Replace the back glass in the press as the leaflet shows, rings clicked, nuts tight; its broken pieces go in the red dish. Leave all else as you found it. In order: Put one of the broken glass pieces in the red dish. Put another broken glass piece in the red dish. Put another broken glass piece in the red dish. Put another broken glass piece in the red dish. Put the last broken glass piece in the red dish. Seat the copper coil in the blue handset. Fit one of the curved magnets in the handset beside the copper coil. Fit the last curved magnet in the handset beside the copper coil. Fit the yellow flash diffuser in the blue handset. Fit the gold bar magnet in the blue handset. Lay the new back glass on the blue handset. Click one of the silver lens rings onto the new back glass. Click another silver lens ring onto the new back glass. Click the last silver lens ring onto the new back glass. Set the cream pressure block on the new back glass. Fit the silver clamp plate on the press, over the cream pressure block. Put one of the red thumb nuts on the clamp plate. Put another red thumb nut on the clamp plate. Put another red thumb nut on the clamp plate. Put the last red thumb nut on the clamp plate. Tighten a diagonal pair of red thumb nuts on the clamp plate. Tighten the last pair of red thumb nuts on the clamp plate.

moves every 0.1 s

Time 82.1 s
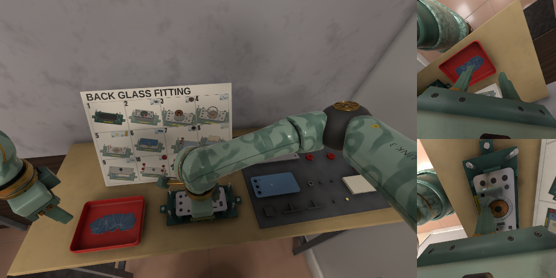C549 R494629293500600500487500599000e565561309 L413607287500600500422500562056e365557233 E493549

hold
hold
R506485500500503500500
R514471500500507500510
R532473502500512500508
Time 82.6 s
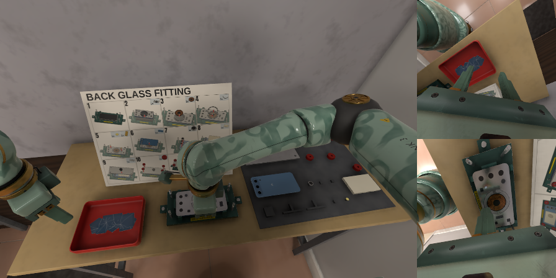C549 R497623294500600500492500600002e568556310 L413607287500600500422500562056e365557233 E493549

R552481503500518500510
R563489504500522500500
R565496504500524499511
R565499504499526499500
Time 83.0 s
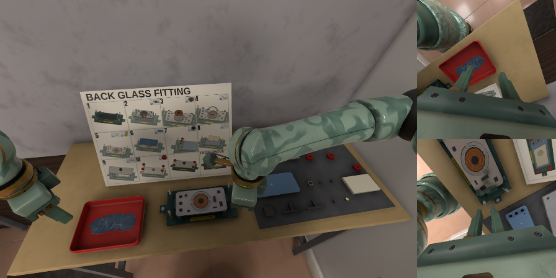C549 R522618296499600500523500597018e594549303 L413607287500600500422500562056e365557233 E493549

R564500504499528499506
R565500504500529499500
R565500504500529500500
R565500504500529500500
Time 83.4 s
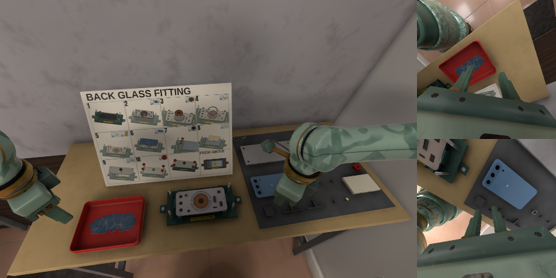C549 R551618298499600500562501578024e621546282 L413607287500600500422500562056e365557233 E493549

R566500504500529499500
R565500504500528499500
R564500505500527499500
R564501505500525500500
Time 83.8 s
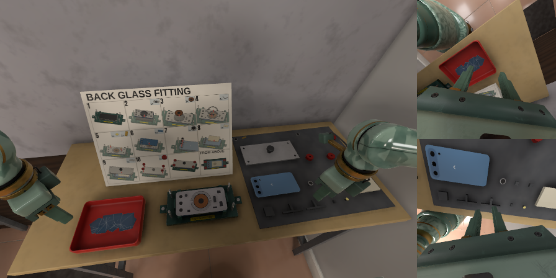C549 R580618301499600500589500545024e635542256 L413607287500600500422500562056e365557233 E493549

R562503504500523500500
R553511504500519499500
R540519503500514499500
R524523502500510499500
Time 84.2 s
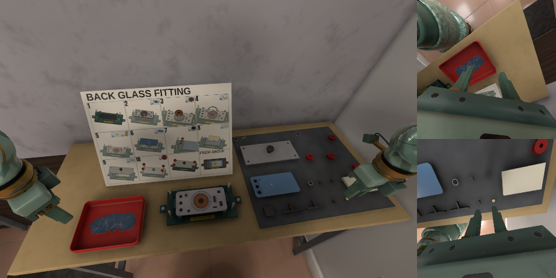C549 R603623302499600499598501518024e637540244 L413607287500600500422500562056e365557233 E493549

R511522501501506499500
R503512500501503499500
R500503499
hold
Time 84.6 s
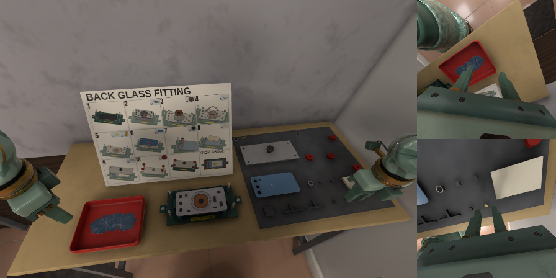C549 R606629302500600500599500511024e637541245 L413607287500600500422500562056e365557233 E493549

hold
hold
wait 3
R500507503500500500492
R500514505
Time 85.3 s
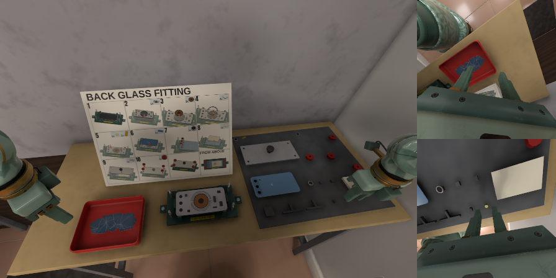C549 R606630303500600500599500512024e637541246 L413607287500600500422500562056e365557233 E493549

R500512503
R500507501
hold
hold
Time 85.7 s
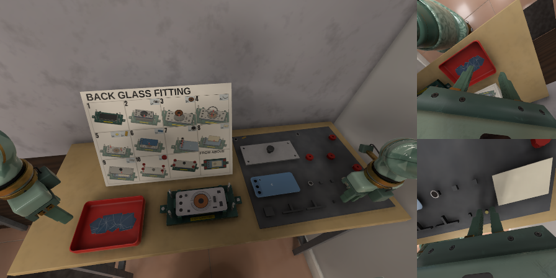C549 R606634304500600500599500512016e637542249 L413607287500600500422500562056e365557233 E493549

R500499500500500500493
hold
hold
R500500499
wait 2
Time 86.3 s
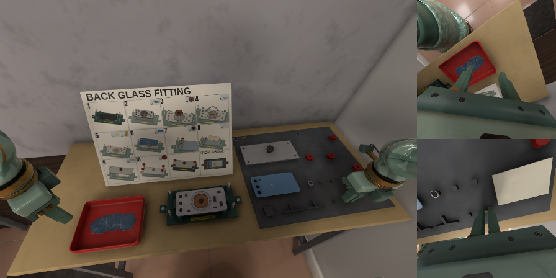C549 R606634304500600500599500512008e637542249 L413607287500600500422500562056e365557233 E493549

hold
R500500500500500500497
hold
hold
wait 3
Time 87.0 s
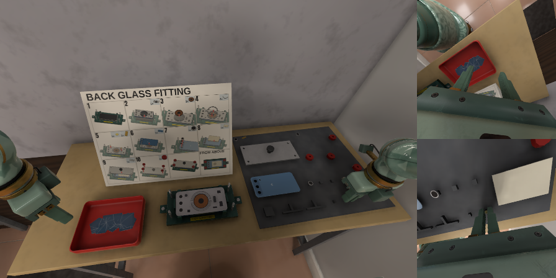C549 R606634304500600500599500512007e637542249 L413607287500600500422500562056e365557233 E493549

R497483500500502500500
R491467499500506500500
R475463499500511500500
R457468500499515500500
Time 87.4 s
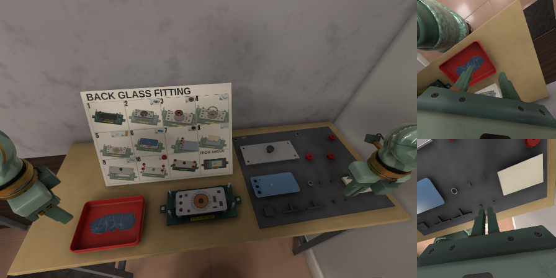C549 R598621304500600501600500499007e637541247 L413607287500600500422500562056e365557234 E493549

R444480500499519500500
R438493500499521500500e488507544
R436498500499522500500e482504553
R435499500499524500500
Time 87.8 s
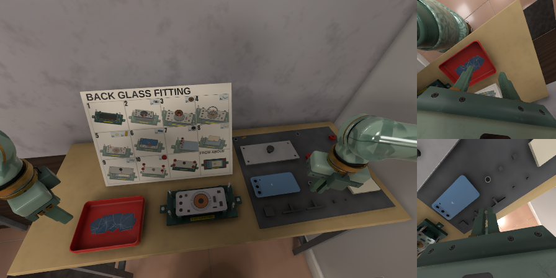C549 R570618304501600500594499467007e632543264 L413607287500600500422500562056e365557233 E493549

R435500500499525500500
R436500500500525500500
R436499500500526500500
R435499499500526501500
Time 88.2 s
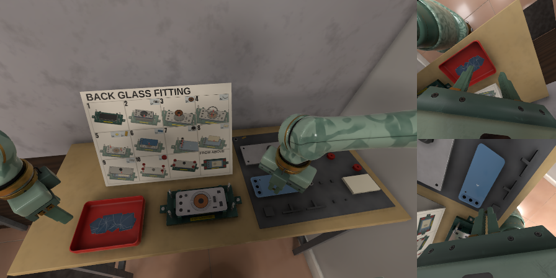C549 R541618304501600500574499433007e614545290 L413607287500600499422500562056e365557233 E493549

R436499500500525501500
R435499500500525501500
R435500500500525500500
R435500501500524500500
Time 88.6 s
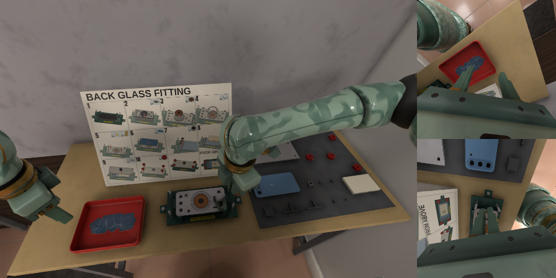C549 R513618304501600500544499410007e587544307 L413607287500600499422500562056e365557233 E493549

R436499501500522501500
R438500500500519502500
R446505500501516502500
R457512500501512501500
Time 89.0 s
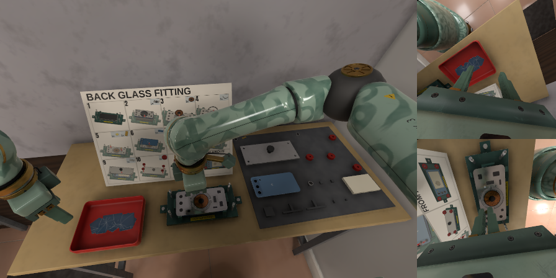C549 R488620304501600500519500402007e560544312 L413607287500600499422500562056e365557233 E493549

R474517500500508501500
R488519501500505501500
R496513501
hold
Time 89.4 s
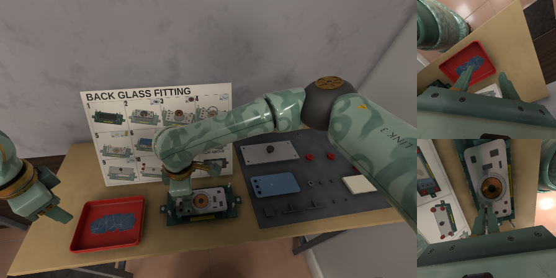C549 R482626304501600500512500401007e552549311 L413607287500600500422500562056e365557233 E493549

hold
hold
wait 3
R500504500500500500497
R500508500
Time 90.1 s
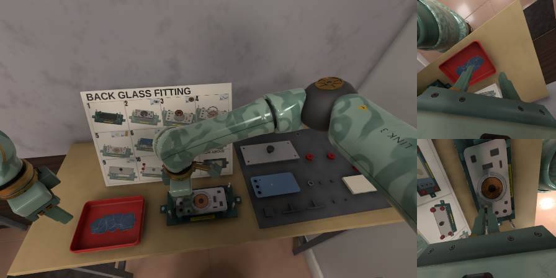C549 R482627304500600500512500401007e552550311 L413607287500600500422500562056e365557233 E493549

R500507500
R500505500
hold
R500500500500500500507
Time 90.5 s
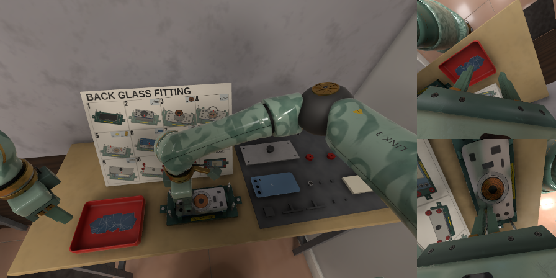C549 R482629304500600500512500401007e552552311 L413607287500600500422500562056e365557233 E493549

hold
hold
hold
R500500499
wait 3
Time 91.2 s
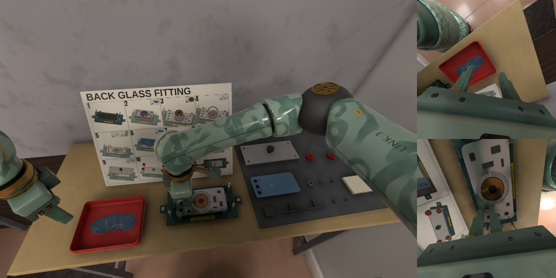C549 R482629304500600500512500401014e551552311 L413607287500600500422500562056e365557233 E493549

R500497500
R500496500
hold
R501499499
R501499499500500500486
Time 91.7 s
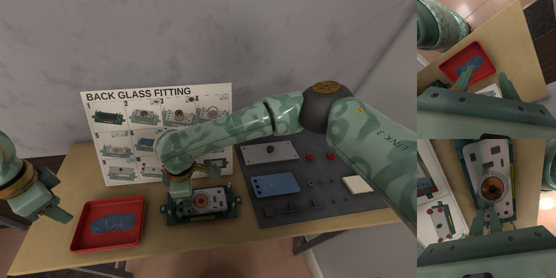C549 R482628304500600500512500401014e552551311 L413607287500600500422500562056e365557233 E493549

hold
hold
R500500500
hold
R500502499
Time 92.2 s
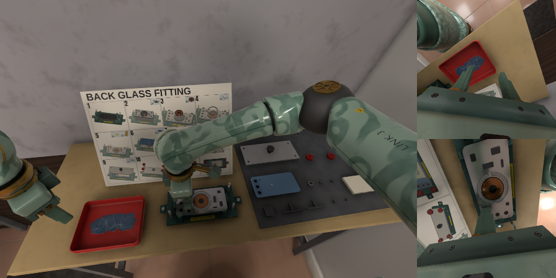C549 R482628304500600500512500401000e552551311 L413607287500600500422500562056e365557233 E493549

R500505499
R501504499
R502501500
R501501501
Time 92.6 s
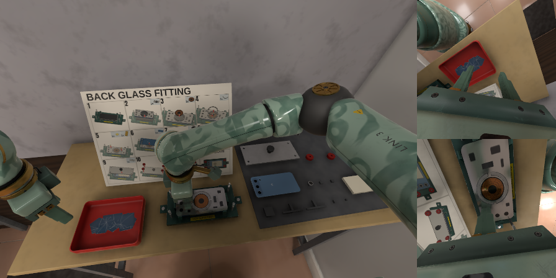C549 R482629304500600500512500401000e552552311 L413607287500600500422500562056e365557233 E493549

R500501501
R499501501
R499501500
R499501499
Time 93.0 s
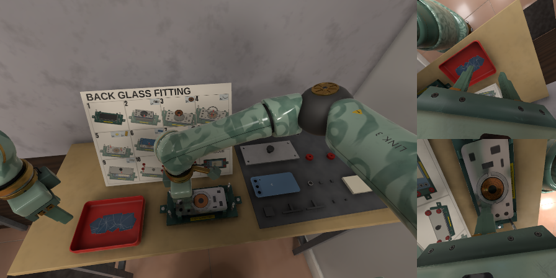C549 R482629304500600500512500401000e551552311 L413607287500600500422500562056e365557233 E493549

R499501498
R500501498
R501501498
R501501499
R501501500
